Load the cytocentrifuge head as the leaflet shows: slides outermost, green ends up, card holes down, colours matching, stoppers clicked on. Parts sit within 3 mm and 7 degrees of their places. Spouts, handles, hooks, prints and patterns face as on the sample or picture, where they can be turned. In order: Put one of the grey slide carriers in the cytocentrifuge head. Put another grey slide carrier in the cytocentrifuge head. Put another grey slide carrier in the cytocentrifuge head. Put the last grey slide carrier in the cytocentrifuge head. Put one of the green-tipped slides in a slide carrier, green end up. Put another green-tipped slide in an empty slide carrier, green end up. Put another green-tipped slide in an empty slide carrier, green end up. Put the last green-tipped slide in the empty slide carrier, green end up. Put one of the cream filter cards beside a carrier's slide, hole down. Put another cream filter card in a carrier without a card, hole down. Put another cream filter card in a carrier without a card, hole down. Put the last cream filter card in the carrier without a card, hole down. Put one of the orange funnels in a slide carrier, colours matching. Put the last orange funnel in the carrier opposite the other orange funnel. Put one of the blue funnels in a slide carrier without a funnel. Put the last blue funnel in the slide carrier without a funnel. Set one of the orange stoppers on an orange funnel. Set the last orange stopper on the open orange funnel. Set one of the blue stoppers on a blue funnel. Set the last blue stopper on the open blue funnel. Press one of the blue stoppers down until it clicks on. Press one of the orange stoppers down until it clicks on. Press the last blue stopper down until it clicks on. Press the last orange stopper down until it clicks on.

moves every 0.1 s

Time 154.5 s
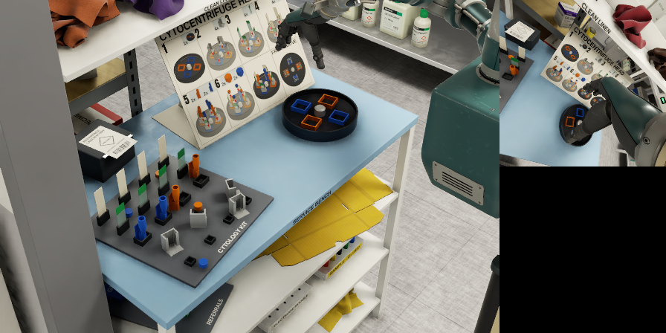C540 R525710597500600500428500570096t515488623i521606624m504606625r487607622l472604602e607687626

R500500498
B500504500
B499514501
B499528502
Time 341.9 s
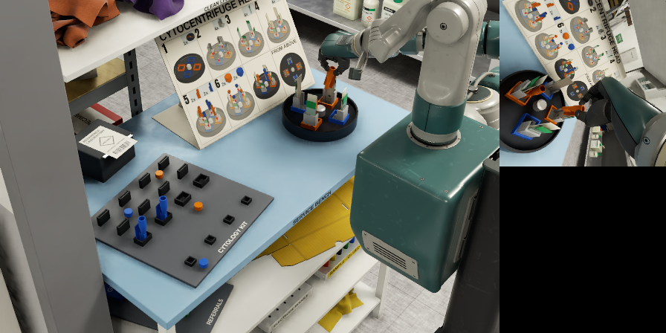C540 R547744635500590543414478546002t515535625i516560625m507545563r490543556l478541551e642688571

R500502499
hold
hold
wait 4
R500499498
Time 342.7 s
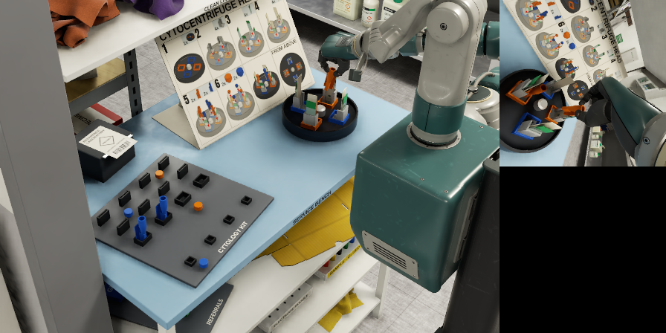C540 R547745635500590543414478546002t515535625i516560625m507545563r490543556l478541551e642688571

R501501498501500501500
R503503499502500501500
R504504499503500501500
R503504499
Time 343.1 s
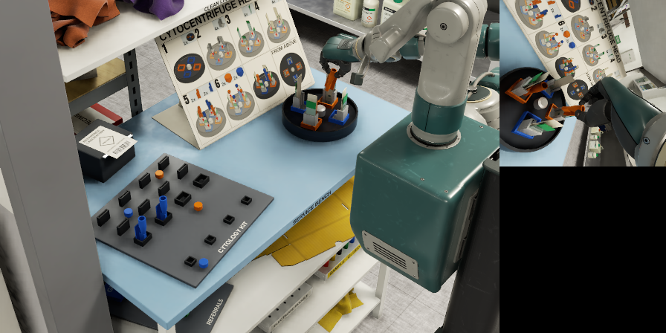C540 R548746635499589546414476545002t515535625i516560625m507545563r490543556l478541551e643688570

R502505498
R502504498
R501503498499500499500
R499503499498500497500
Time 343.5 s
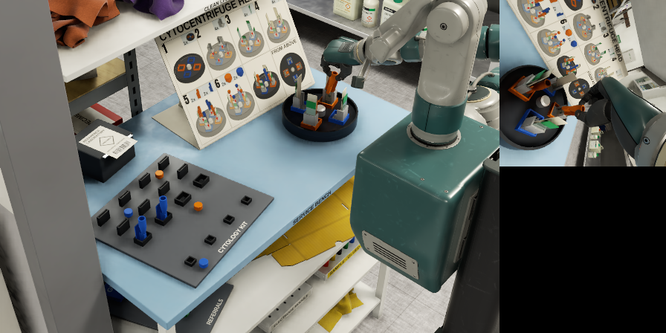C540 R548748635500589545414477545002t515535625i516560625m507545563r490543556l478541551e643688570

R497503500498500495500
R495503501498500494500t502511496
R495503501497500494500
R495504501497500494500
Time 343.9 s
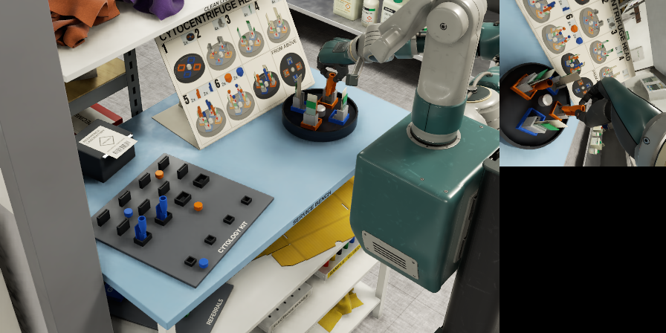C540 R547750636507591542412485546002t516536624i516560625m507545563r490543556l478541551e640689573

R496504500497500494500
R496504500497500495500e490499507
R496504500497500495500e489498507
R497504500498500495500
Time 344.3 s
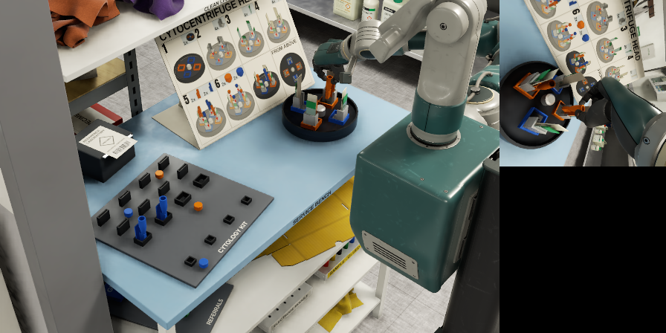C540 R546752637514592538412494546002t516536624i516560625m507545563r490543556l478541551e635689575

R497505499498500495500
R498505499498500497500
R499505499
R500505499t501510497
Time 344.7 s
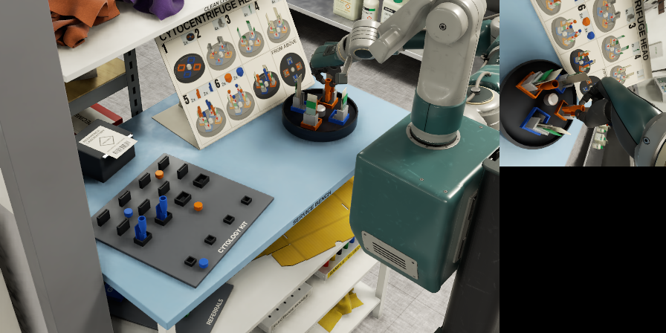C540 R545754637517592536411498546002t516536624i516560625m507545563r490543556l478541551e633689577

R500505498
R500505498
R500504498
hold
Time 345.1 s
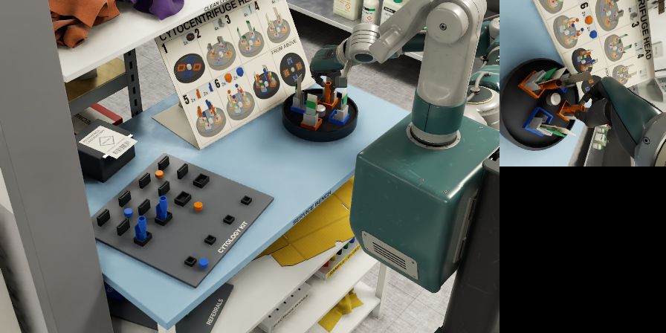C540 R545756637517592536411498546002t516536624i516560625m507545563r490543556l478541551e632690577

hold
hold
hold
hold
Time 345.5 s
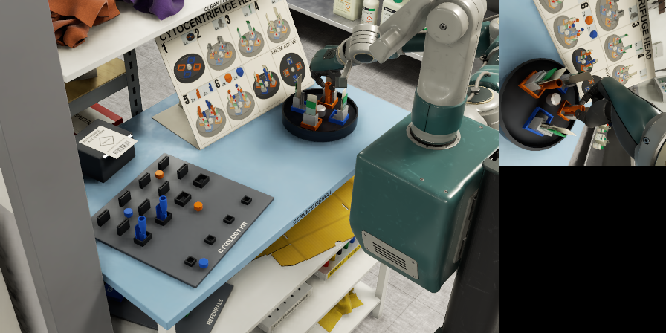C540 R545756637517592536411498546002t516536624i516560625m507545563r490543556l478541551e632690577

Rt501506498i501493498
Rt500501500i500498500
R500499499t500499500i500501500
Rt500499500i500501500
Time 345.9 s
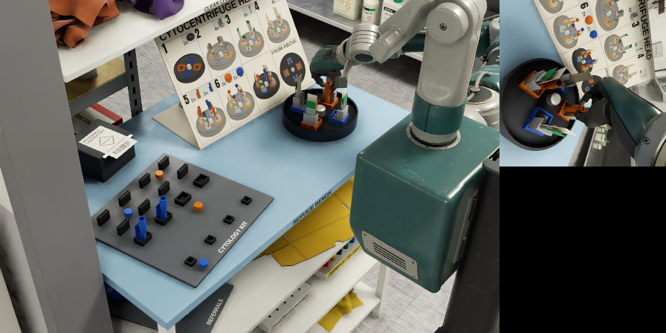C540 R545756637517592536411498546004t515534624i516562626m507545563r490543556l478541551e632690577

Rt500498500i500502500
Ri500502500
Rt500493500i499507500m500500502r500499502l500499501
Rt500492500m500497504r500496504l500498505
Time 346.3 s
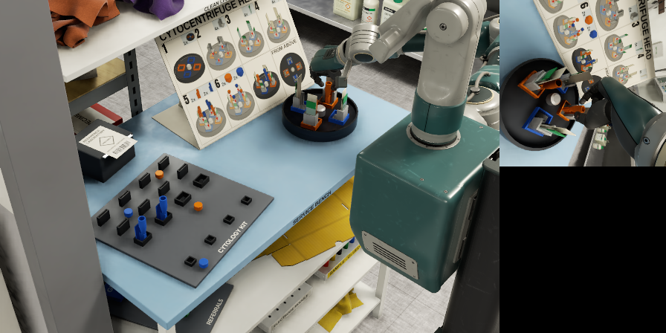C540 R545756637517592536411498546011t515529624i515567626m507545564r490543557l478541551e632690577

Rm500500505r500499505l500499504
Rm499500506r500499503l500499503
Rm499500506r500501504l501499504
Rm500500505l501499504
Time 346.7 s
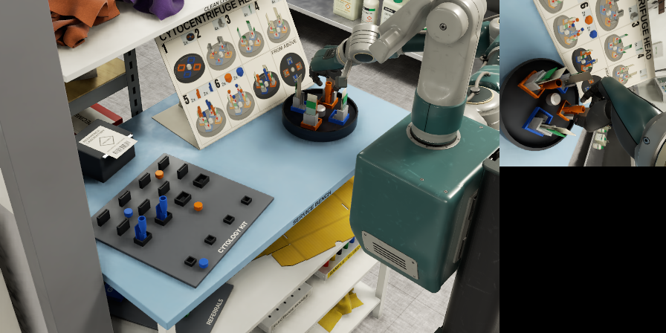C540 R545756637517592536411498546017t515525624i515570626m506544570r490541561l478539556e632690577

Rm500499503r500501503
R500498498m500500502r500500502
R500493498l500500501
R500482499r500499501
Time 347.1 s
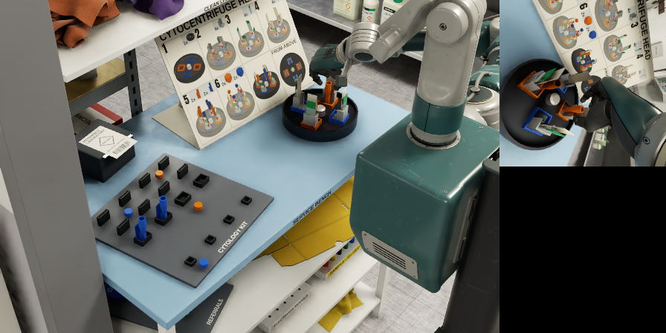C540 R545755637517592536411498546017t515525624i515570626m506543573r490541565l479539559e632690577

R498472496500498500500
R489468485500494499500r500499501
R479470473500488499500
R468480462500484499500
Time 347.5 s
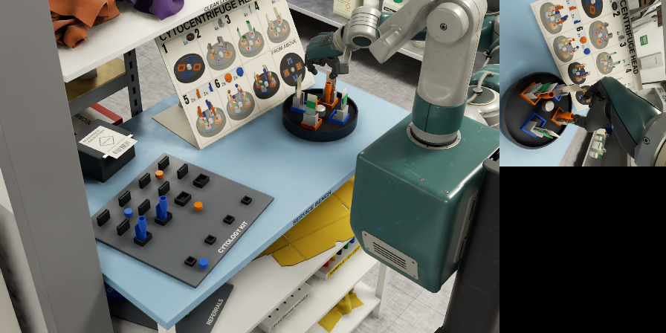C540 R540743630514592538407499536017t515525624i515570626m506543574r490540566l479539559e633688577

R463489456500482499500
R461498453500481499500
R461500453500481499500e482498509
R461503453499481499500
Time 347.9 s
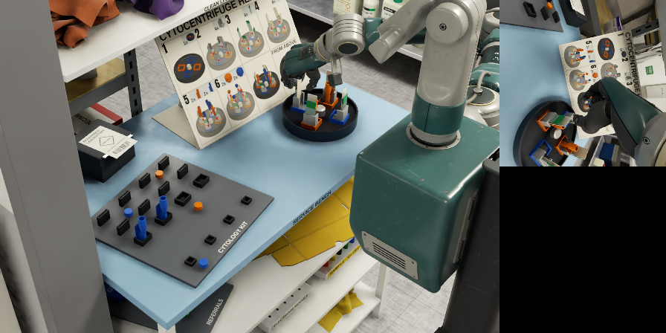C540 R524742612505591540401500511017t515525624i515570626m506543574r490540566l479539559e628688579

R461502453499481499500
R462504453500481498500
R461504452500481499500
R461504453500481499500
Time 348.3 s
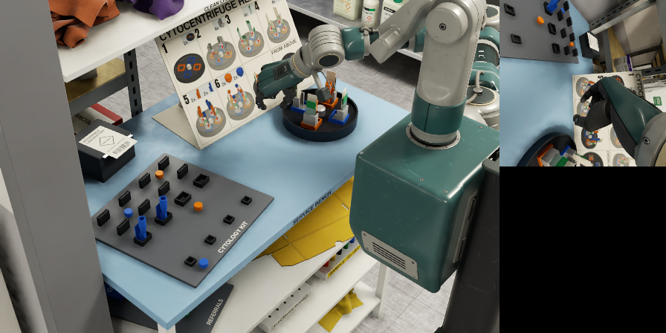C540 R508744594496592540401502485017t515525624i515570626m506543574r490540566l479539559e617688583

R461503453500481499500e463501508
R461503453500481498500e460499507
R461503453500481499500e458499506
R461504453500481499500
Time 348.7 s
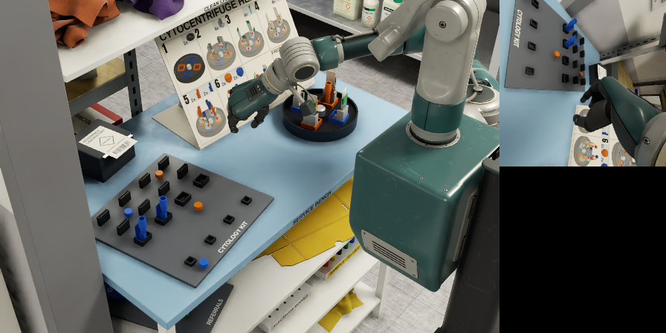C540 R492746576488592538409505460017t515525624i515570626m506543574r490540566l479539559e601688586

R462503453500481499500
R461502453501481499500
R462504453501481499500
R461503453501481499500e452500493
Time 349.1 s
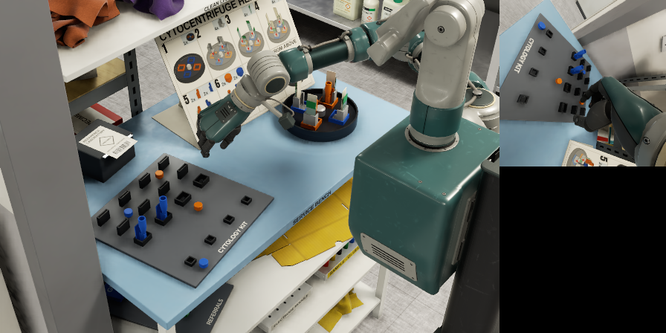C540 R477747557480592535423507437017t515525624i515570626m506543574r490540566l479539559e582690586

R462503453500481499500
R461503453500481499500
R462505453500481499500
R461503454501481499500
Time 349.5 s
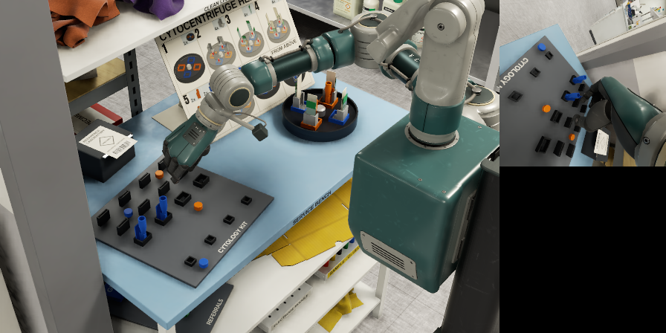C540 R461749539473592529442509419017t515525624i515570626m506543574r490540566l479539559e561691581

R462505454501481499500e451508475
R463506455501481499500e453507472
R466508458501483499500
R474510467501486500500
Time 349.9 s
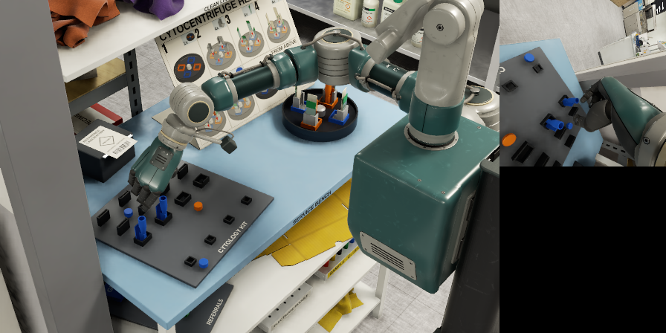C540 R446751522469592523464511407017t515525624i515570626m506543574r490540566l479539559e542694570

R483511478501491500500
R493510490500495500500
R498508496
R501505500
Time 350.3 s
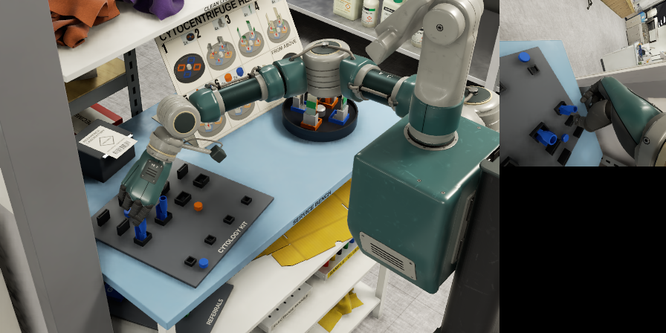C540 R442755518467592521470511405017t515525624i515570626m506543574r490540566l479539559e537698565

R501502499
R501501499
hold
hold
R500508499t500501500i500497500
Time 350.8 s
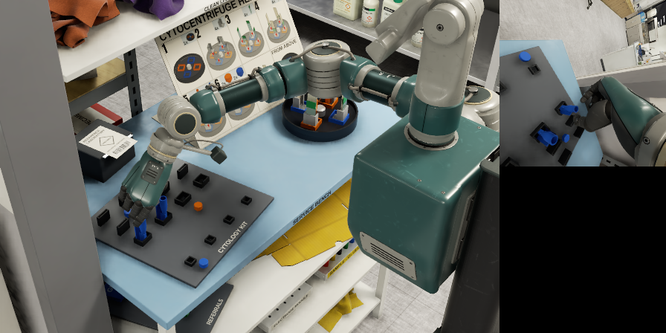C540 R443756518467592521470511405017t515525624i515570626m506543574r490540566l479539559e537698565

R501516499t500505500i500493500
R501517499
R500511499t500505500i501493500
R500505499t500504500i501493500
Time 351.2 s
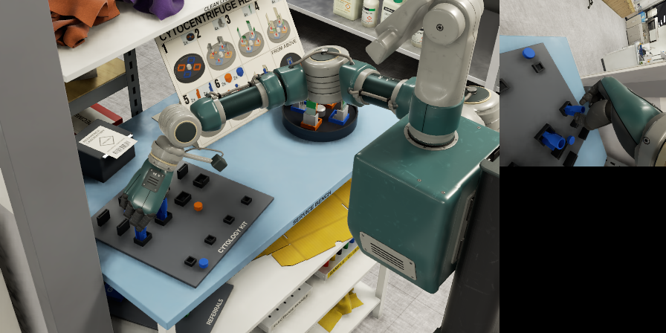C540 R443761518467592521470511405008t515530624i515563626m506543574r490540566l479539559e537702564

Rt500504500i501493500
Rt500504500i501493500
Rt500504499i501495498
Rt500508497i501492496m500500498r500500498l500501498
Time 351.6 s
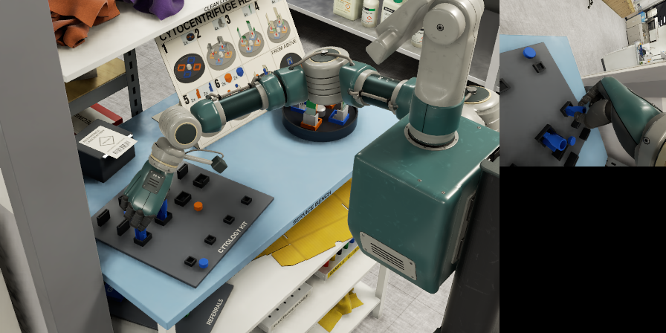C540 R443762518467592521470511405005t515531625i516558627m506543574r490540566l479539559e537702564

R500499499t501511496i502490495m500500497r500500497l501500497
R501495499i501490497m500500497l501501497
R501488498t501511497m500500497r500500497l501501497
R500480498i501489497m500500497r500500497e499486502
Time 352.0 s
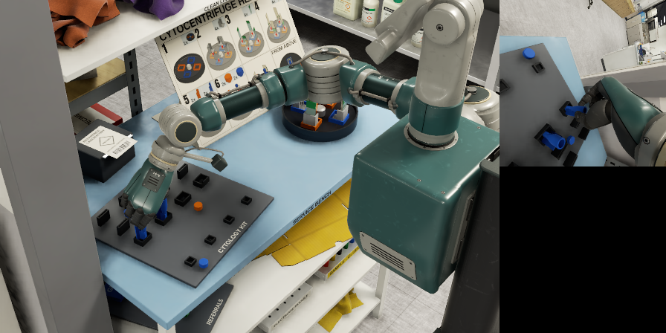C540 R443760518467592521470511405003t515532624i516558626m506543570r490540562l479540556e537701565

R502471501501503500500t501508498i502491497m500500497r500500497l500500498
R506463505501508500500t501505499i501494498m500500497r500500497l500500498
R512463511501514500500i501495498r499501498l500501498
R517469517501518499500l500501500
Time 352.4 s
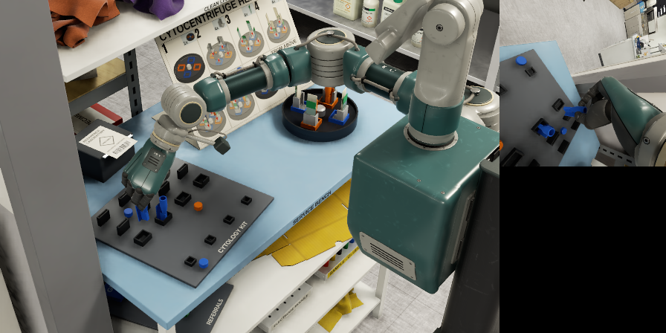C540 R445747521469592525461512409004t515532624i516558626m506544567r490540559l479540553e539692568

R520477522502520499500r500501500l500500501
R522483523502521499500r500501501
R523488524501521499500t502508498i501493498r500501500e522480514
R524492525501521499500i501492498m500501499r500501499l500500499
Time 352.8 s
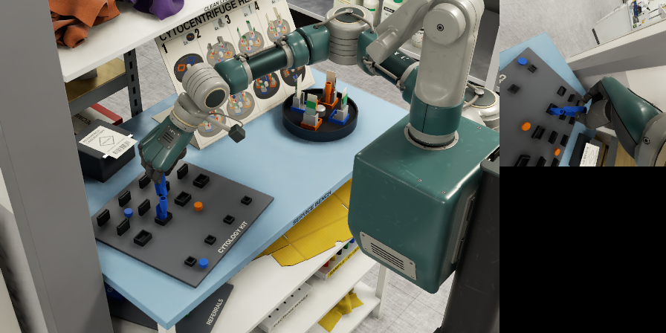C540 R454740531479592534437514424004t515532624i516558626m506544566r490542559l478541554e548683574

R523493525501521498500t502509497i501491497m500501498r500501498l500501498
R524495525501521498500t502510497i501490497m500501498r500501498
R524496526501521498500t502511497m500500498r500501498l500501498
R524497526501521499500t502509498i501492497m500500498
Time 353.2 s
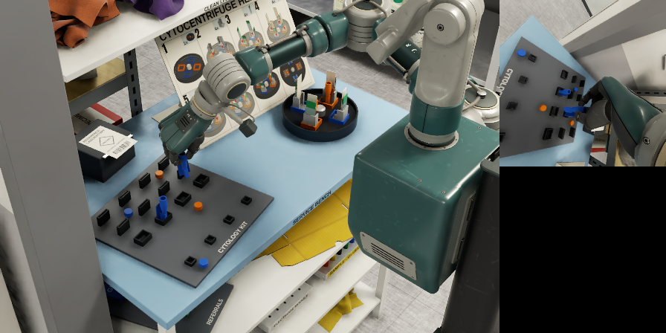C540 R464737542491591540418516445004t515532624i516557626m506545564r490543557l478542552e557679579

R524497526501521498500t502506499i501495498m500500499l501500500
R524497526501521498500t502505499i501496499m500500502r500499501l501499501
R524497526501521498500t501505499m500499503r500499502l501499502e518493506
R524497527501521499500m500499503r500499503l500499502e519494506
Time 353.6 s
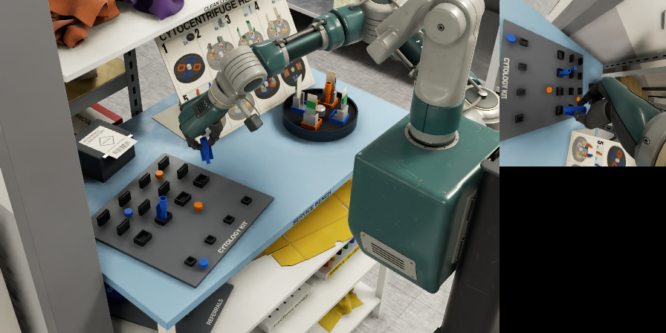C540 R474737553505591541406518471004t516532624i516558626m506544565r490542558l479541552e565677582

R524496527500521499500i500494498e518496505
R524497527500521498500e518497505
R524497527500521498500e517497504
R524497527500521498500e518497504
